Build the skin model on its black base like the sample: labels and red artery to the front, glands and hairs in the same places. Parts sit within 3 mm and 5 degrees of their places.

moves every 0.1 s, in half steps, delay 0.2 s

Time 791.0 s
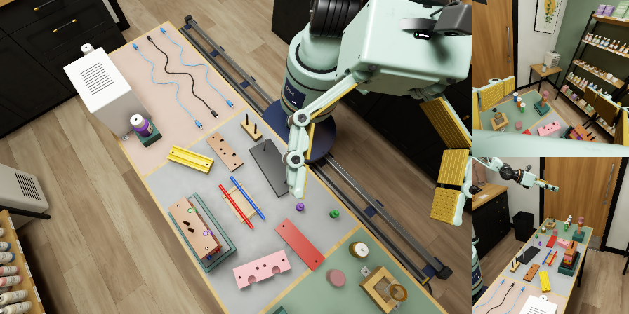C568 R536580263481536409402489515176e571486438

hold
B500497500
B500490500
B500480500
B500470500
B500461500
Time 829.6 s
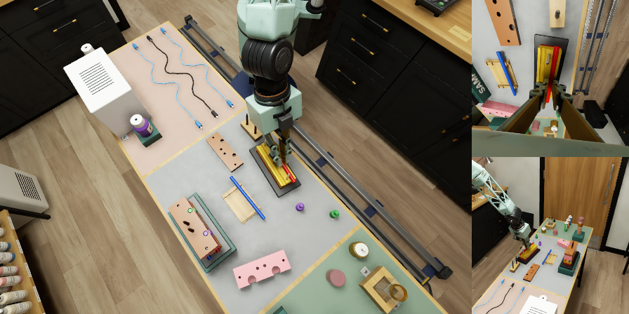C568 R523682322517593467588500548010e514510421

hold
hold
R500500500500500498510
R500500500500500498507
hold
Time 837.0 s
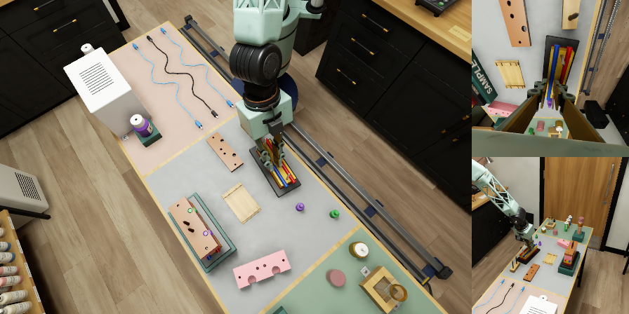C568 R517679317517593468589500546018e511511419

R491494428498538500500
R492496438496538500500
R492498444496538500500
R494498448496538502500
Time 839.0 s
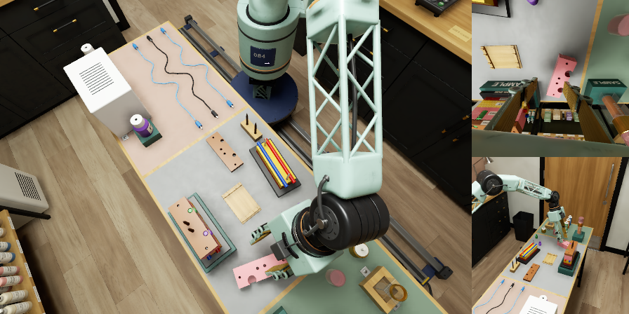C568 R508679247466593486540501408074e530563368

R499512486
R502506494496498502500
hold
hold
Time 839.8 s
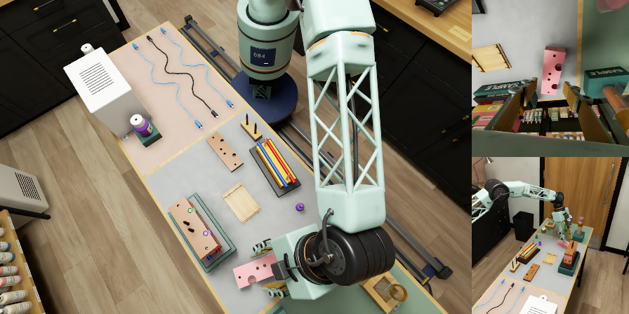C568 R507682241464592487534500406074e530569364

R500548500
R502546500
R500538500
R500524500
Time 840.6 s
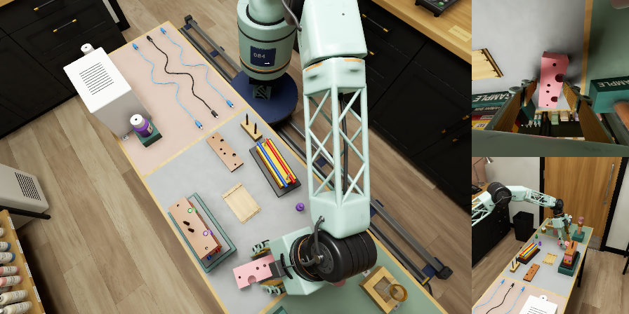C568 R507695241464592487534500406074e530574361

R500500500500500500460
R500500500500500500490
R500498500500500500490
R500486502500500500490
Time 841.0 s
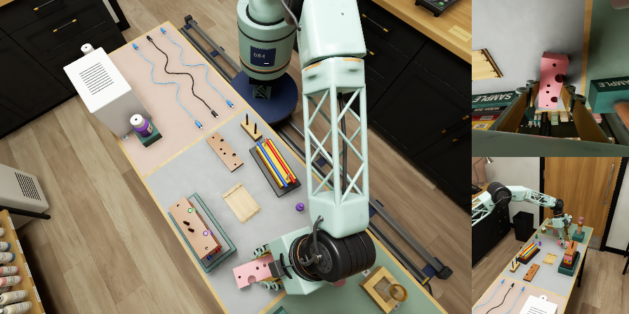C568 R507696241464592487534500406053e530574361

R500470506500498500500
R502448528500486500500
R504436552500474500500
R505436570500462500500
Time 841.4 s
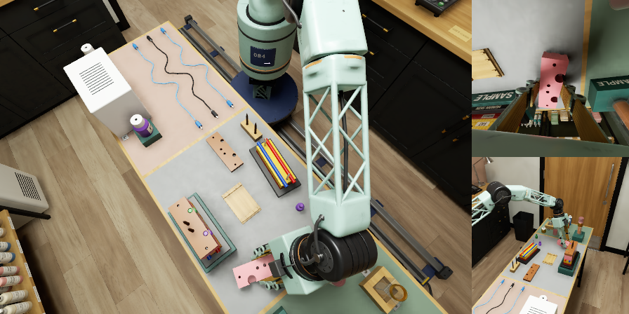C568 R507692242464592486535500407053e530569364

R503448576502454498500
R502460578504448498500
R500460584506442498500
R502462584506440500500
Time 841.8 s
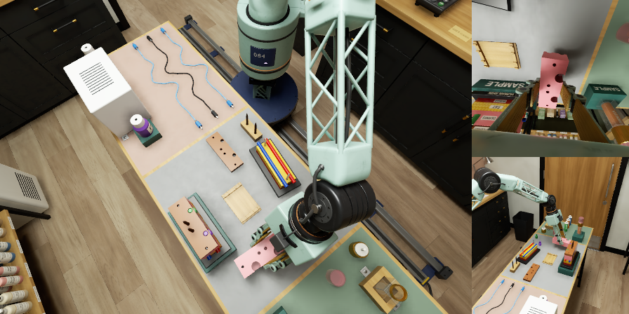C568 R508681256469592474562499422053e527543383

R502470578506444500500
R501474570506446500500
R498480562506452500500
R500480556506456498500
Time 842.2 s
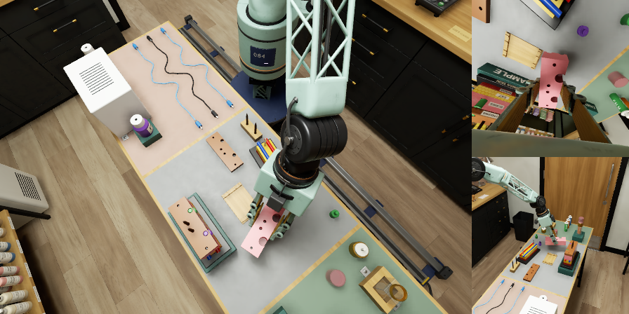C568 R509674273482591464589499455053e522525400

R502482550504460500500
R501484548504462500500
R501484548504462500500
R501484548504462498500
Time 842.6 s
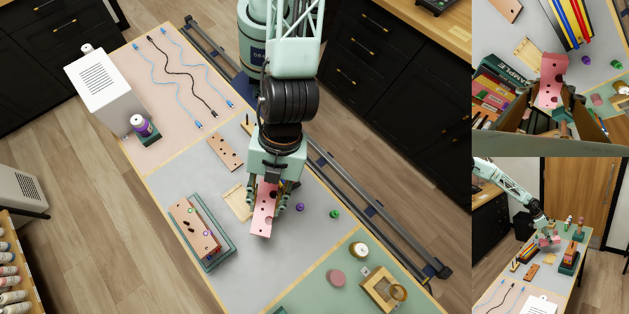C568 R509671283493592461598500482053e518519408

R502484550502462498500
R502484552502464498500
R502482560502462500500
R503480566504458500500
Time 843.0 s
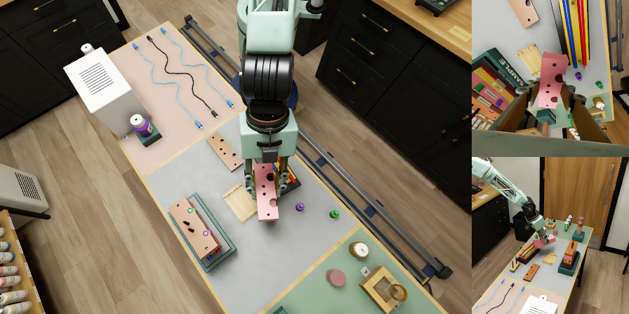C568 R509668295505592461599501513053e513512418

R503482570504460500500
R503486566504466498500
R504490556502476498500
R501496538502488498500
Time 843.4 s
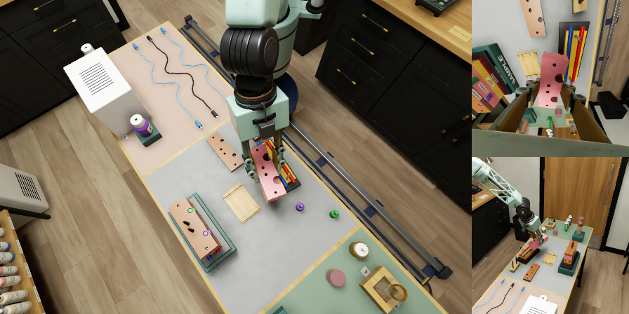C568 R510664309515592464592501540053e509507428

R502502522
R500504506504498500500
hold
hold
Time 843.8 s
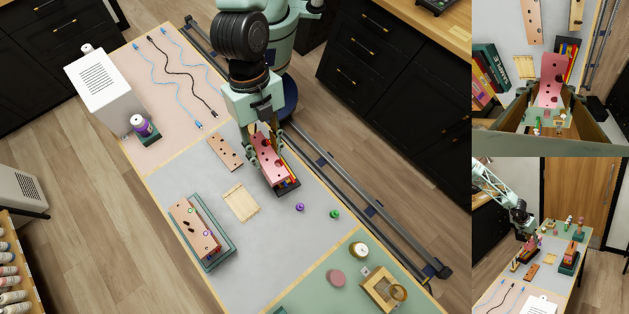C568 R510664317518592465588500547053e509505431

hold
R511500507
R521502515
R536504522
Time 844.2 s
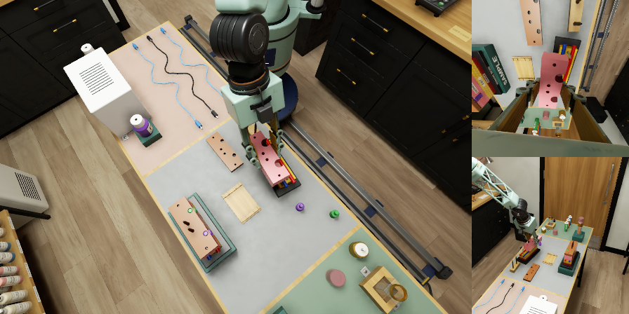C568 R510664317519592467588500548053e509505430

R542506523
R533506520500500500500
R521506513
R508510505
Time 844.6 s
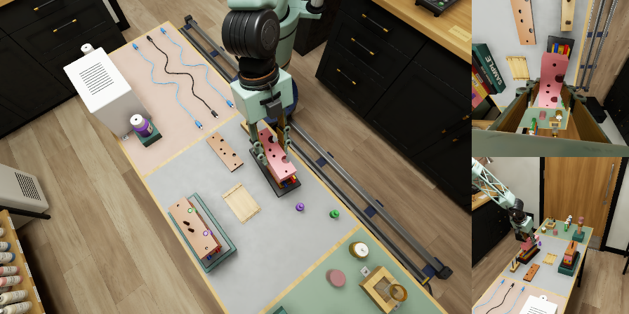C568 R517666321518592466588500548053e513504433

R502512502
R498516500
R500518500
R500530500
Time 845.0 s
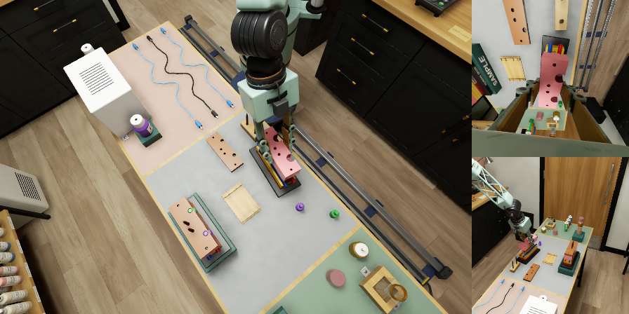C568 R519668322518592467588500548053e513504432

R500540502
R498544500
R500536500
R500524500
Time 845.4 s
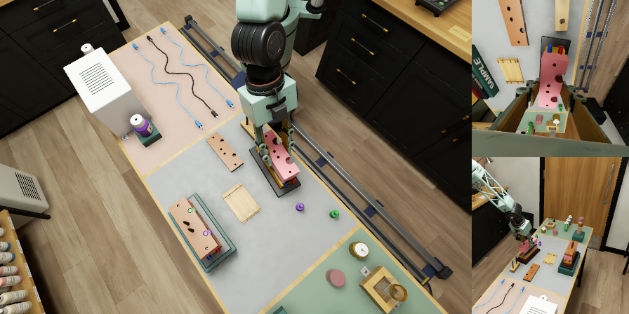C568 R519675322519592467588500548053e512508425

R500514502
hold
hold
hold
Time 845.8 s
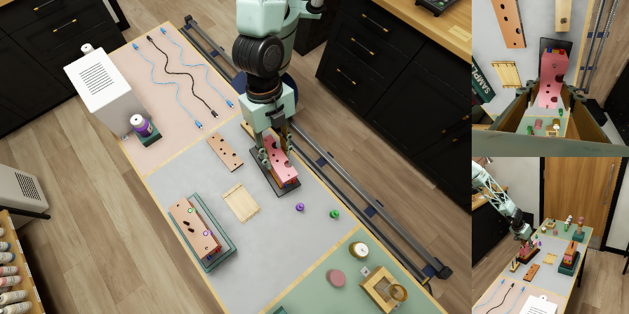C568 R519680322518592466588500548053e512509423

R500502500500500500515
hold
hold
hold
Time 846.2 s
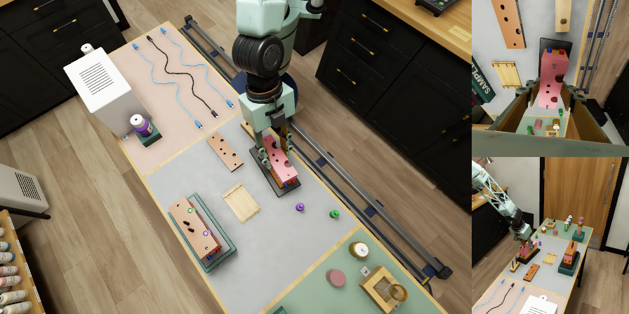C568 R519680322518592466588500548065e512509423

R500492500
R500480500
R502456498
R508434493
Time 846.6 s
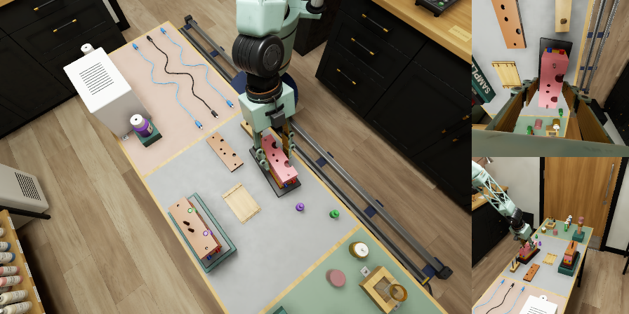C568 R519679322518592466588500548069e512508424

R525432478
R553450454
R573478431500500500461
R583498424500500500500
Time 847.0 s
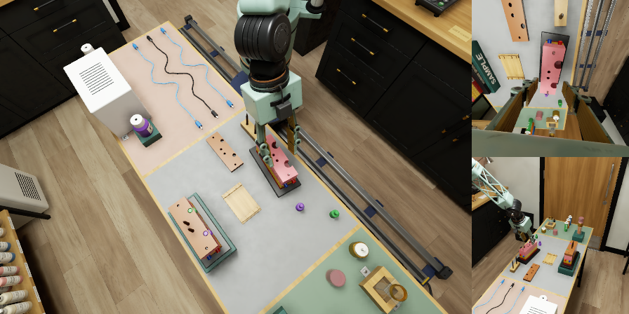C568 R524666317518592466588500548069e515505430

R583510424
R585518424
R585524424498498498500
R583528426
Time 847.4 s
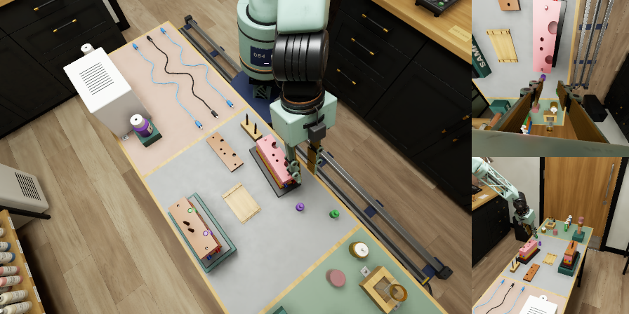C568 R541667302517593468588500548030e524511419

R579532428498500498500
R575534432498500498500
R564538443
R549542458
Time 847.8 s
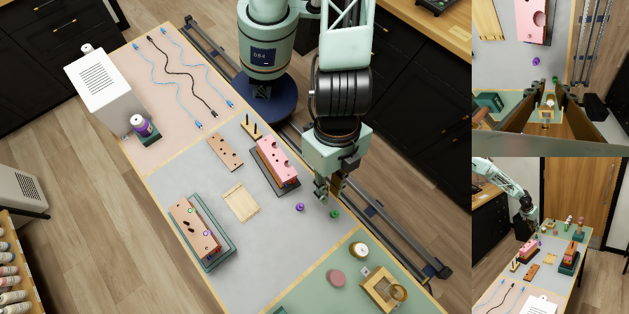C568 R555672289517593469588500548030e530518409

R532538476
R517530487
R506518496
hold
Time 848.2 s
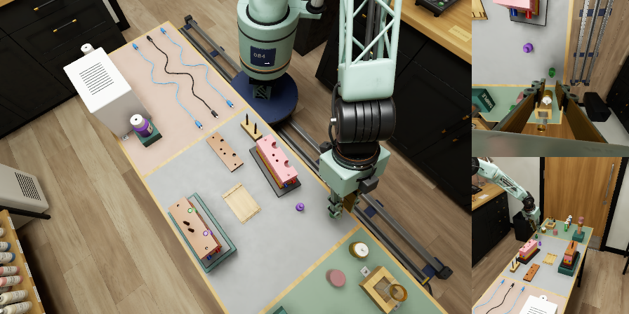C568 R565680281517593469588500548030e537527398

hold
hold
hold
R500510500
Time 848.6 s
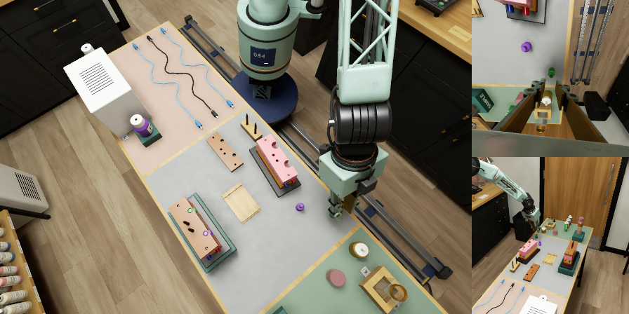C568 R565681281518593468588500548030e536528398

R500520500
R500532498
R500538500
R500536500
R500526500
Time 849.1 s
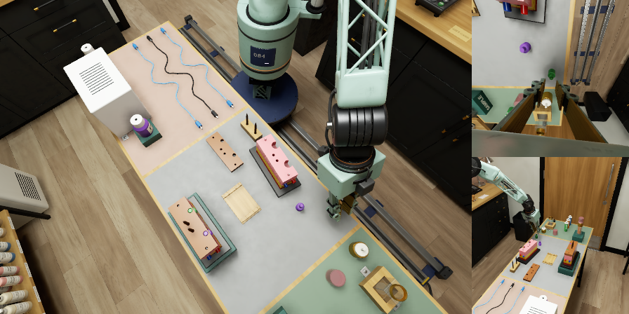C568 R565685280518593468588500548030e537530395

R500512500
R500506502
hold
R500500500
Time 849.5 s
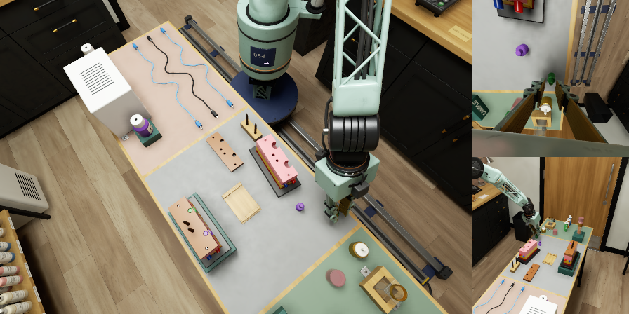C568 R565690280518593468588500548030e537532394

hold
R500502500500500500470
R500500500
hold
hold
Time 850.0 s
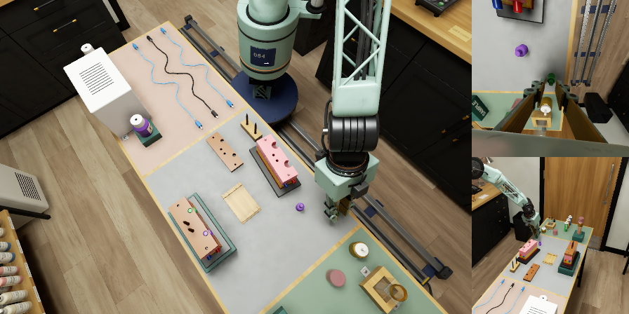C568 R565691281518593468588500548029e537532394

hold
hold
hold
hold
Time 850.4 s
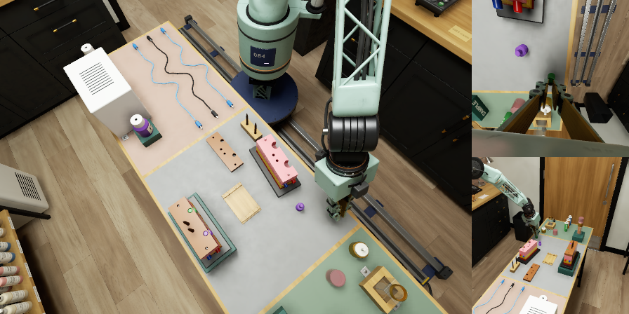C568 R565691280518593468588500548010e537532394

R500494502
R498484506
R492470525
R484458553
R473452578
R466450591
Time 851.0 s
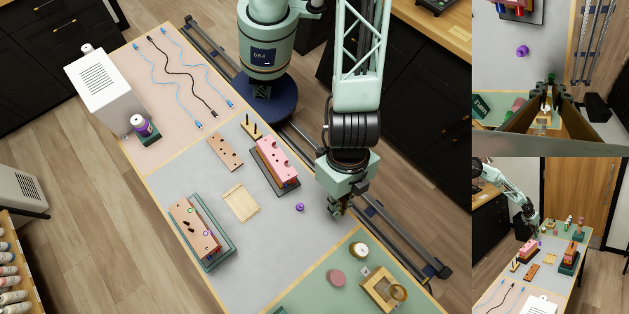C568 R564686284518593467588500548010e536526399

R461452595
R455450593
R444452588
R434454581
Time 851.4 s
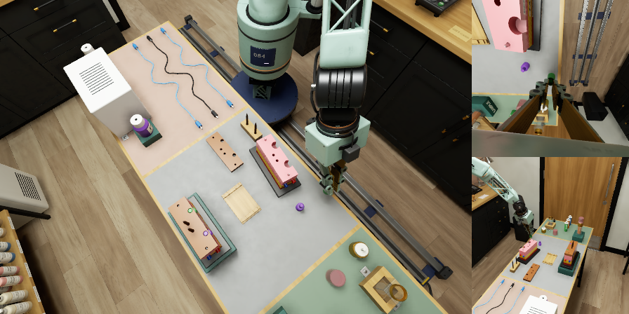C568 R556676302518592465588501548010e531513417

R427456573
R419458568
R412462560
R409468553
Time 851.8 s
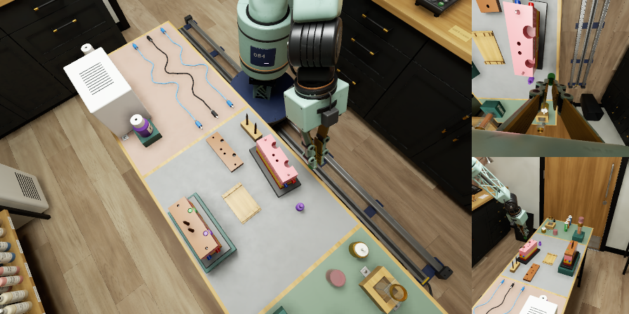C568 R542666319519592466588500548010e523503433

R417480542
R430494533
R449508522
R471514512
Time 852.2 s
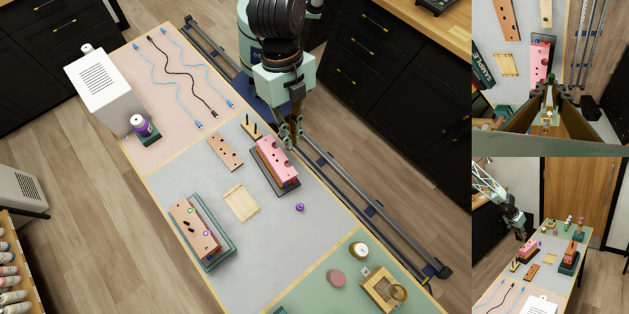C568 R525660329519592467587499548010e515499442

R486516505502502504500
hold
hold
hold
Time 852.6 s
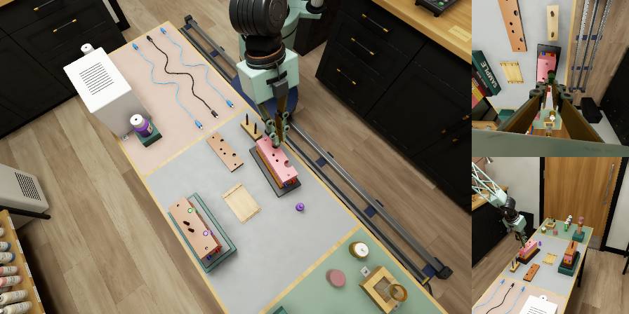C568 R519663332518593468588500548010e514500441

R500506498
R498512500
R498516500
R498514500
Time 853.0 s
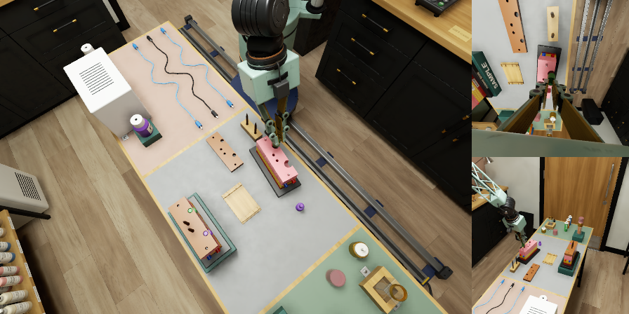C568 R519663332517593468588500548010e514500441

R500514500
R500518500
R500526500
R500532500
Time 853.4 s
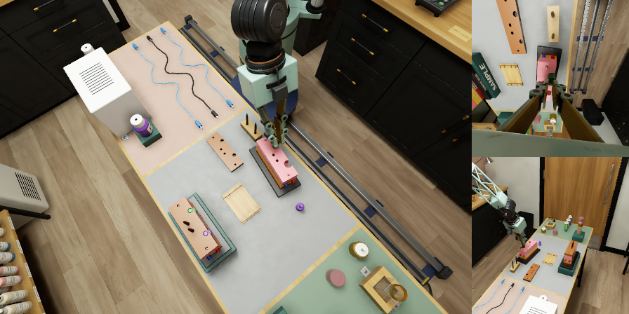C568 R519666332517593468588500548010e513501439

R500524500
R500512502
R500506502
hold
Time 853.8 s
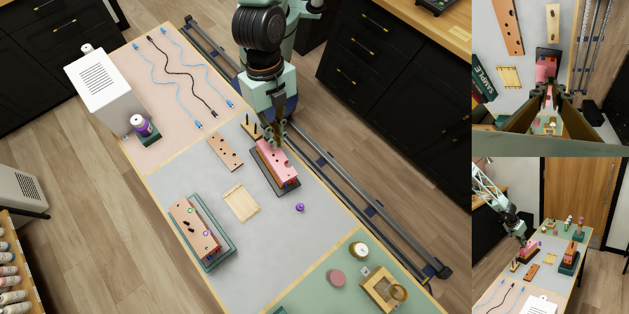C568 R519672332517593468588500548010e513503434

hold
R500502498500500500510
hold
hold
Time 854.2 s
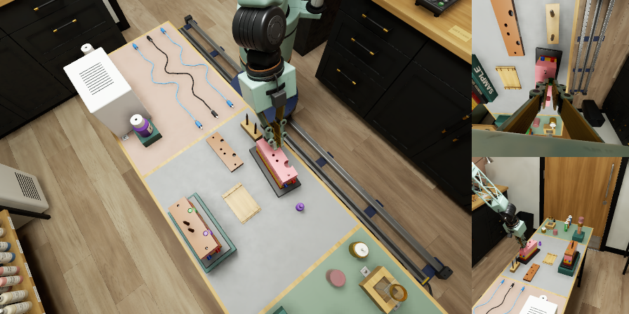C568 R519672332517593467588500548010e513503434

hold
R500492500
R500480500
R505468490
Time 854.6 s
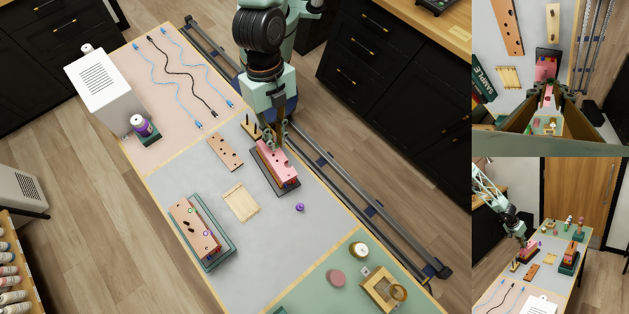C568 R519672332517593467588500548020e513503434

R514460467
R526466440
R534482417
R541502405500498500509
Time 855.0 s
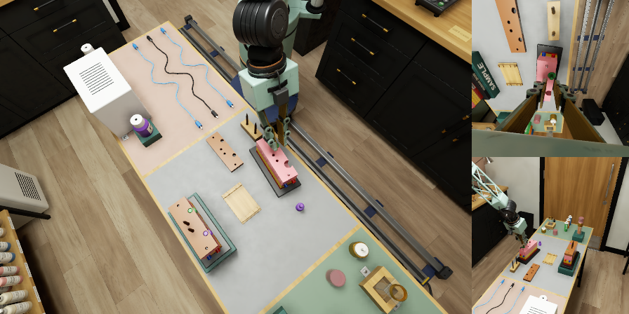C568 R520666329517593467588500548020e514502437

R543514403
R543518403
R541524403
R540532409
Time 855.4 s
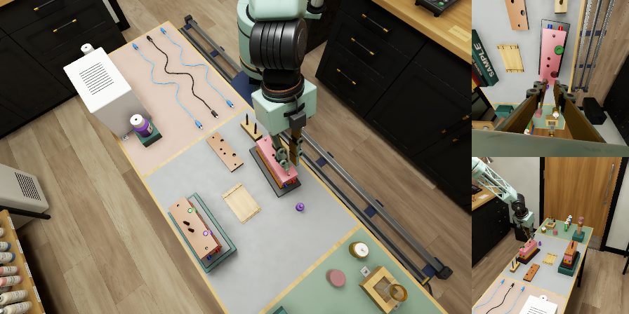C568 R529666308517594469587500549023e518510421

R537542421
R528548440496500498500
R517550459
R510542477
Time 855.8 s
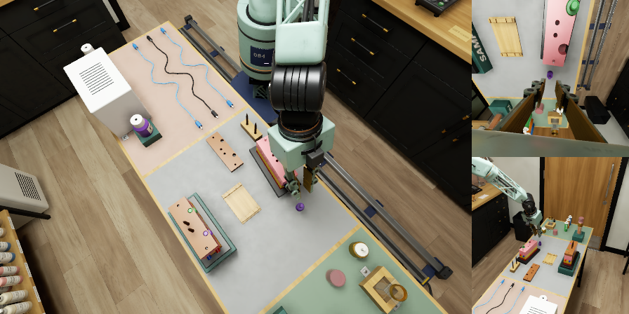C568 R536673290517594470587500549029e522520406

R503530492
R500518500
R500506500
hold
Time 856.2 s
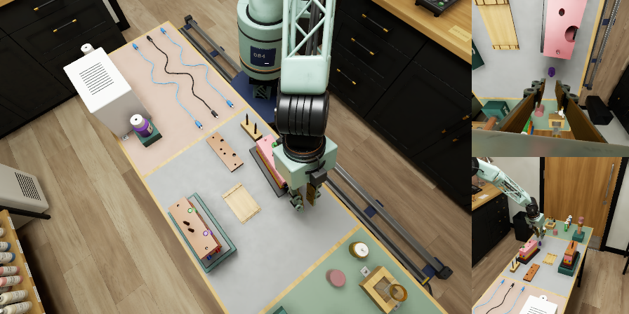C568 R538680286517594469587500549029e522524402

hold
hold
R500510500
R500520500
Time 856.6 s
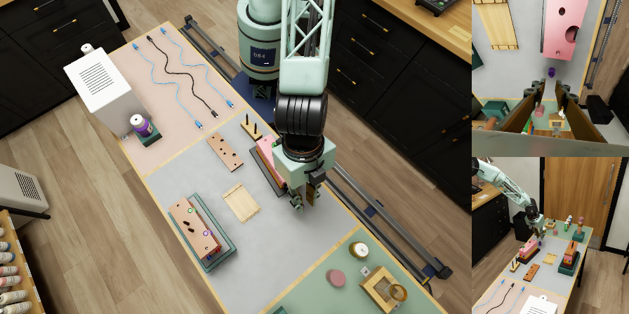C568 R538681286518593468587500548029e522524401

R500532500
R500538500
R500536500
R500526500
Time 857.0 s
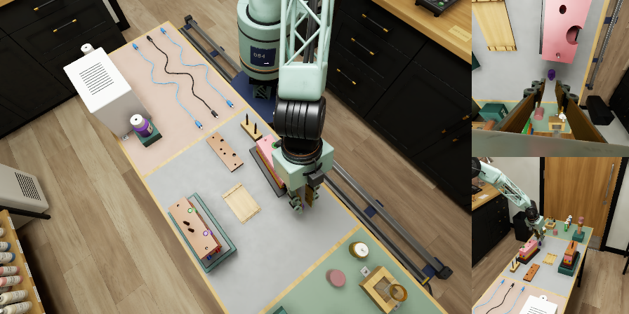C568 R538685286518593468587500549029e522526400

R500512500
R500506500
hold
R500500500500500500471
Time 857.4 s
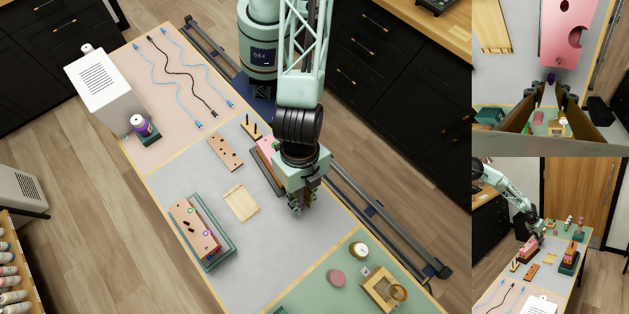C568 R538691286518593468587500548029e522528396

hold
hold
hold
hold
hold
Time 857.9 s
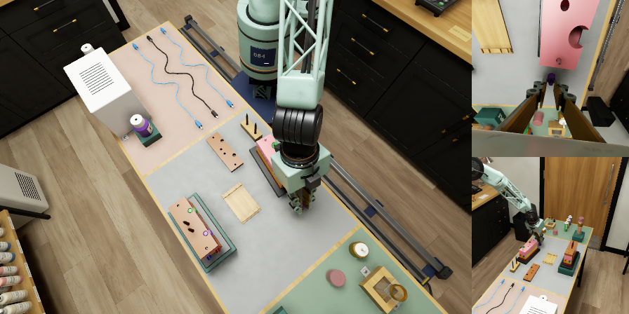C568 R538691286518593468587500548011e522528396

R500498500
R500488500
R500472502
R498442504
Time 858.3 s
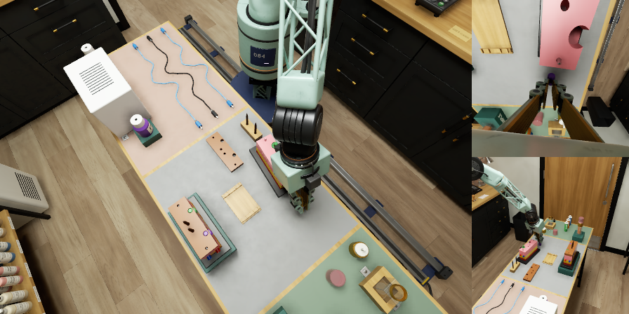C568 R538690286518593468587500548010e522528397

R497418508
R492402523
R487402537
R480412558
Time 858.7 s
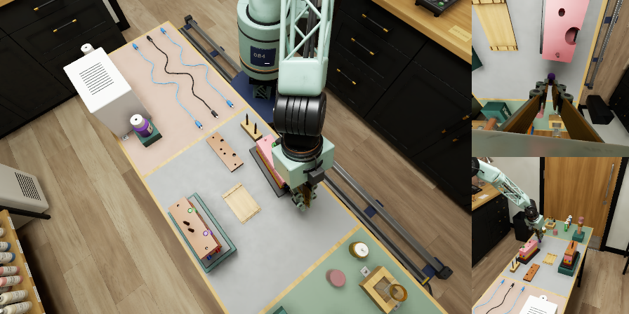C568 R538677287518593468588500548010e522520406

R475428574
R470454588
R468474590
R473502576504500500500
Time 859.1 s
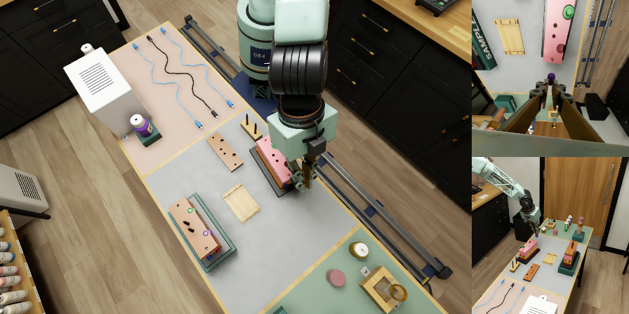C568 R533660300518593467588501548010e519508424

R480520556
R488528531
R495522514
R500514504
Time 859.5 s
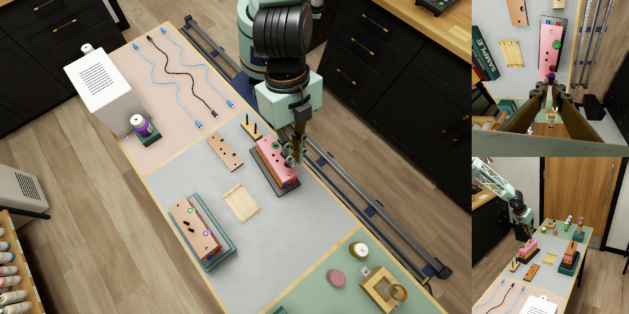C568 R528660314518593467588500548010e517504431

hold
hold
hold
R498506500
